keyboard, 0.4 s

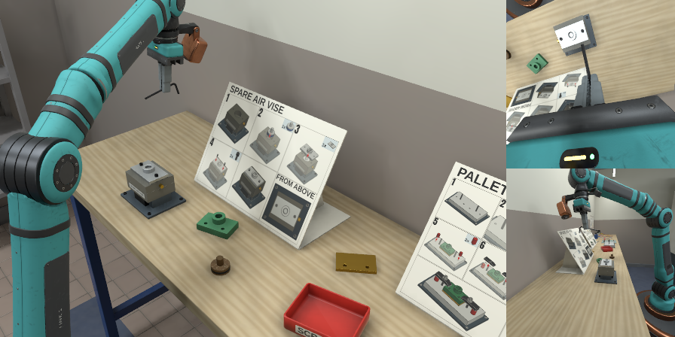R -245 509 1261, -10 99 -8, -59 0 80, 4. Camera 1678, -1 52 85, 100 3 0

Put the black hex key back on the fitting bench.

> d22 f13 w47 i2 q44 l1 x3
